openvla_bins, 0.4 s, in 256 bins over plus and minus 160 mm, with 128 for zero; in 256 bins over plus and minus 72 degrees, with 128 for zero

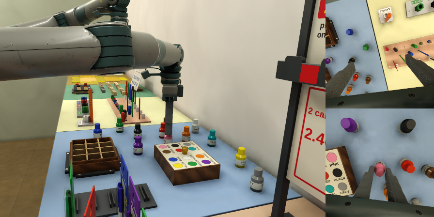R 20 75 894, -3 97 25, 3 -25 97, 28. L -176 -174 1026, -3 97 25, -24 -25 94, 128. Base. Camera 353, 3 -97 -25

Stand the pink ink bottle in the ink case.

128 128 128 129 128 128 1 128 128 128 128 128 128 255 128 128 128
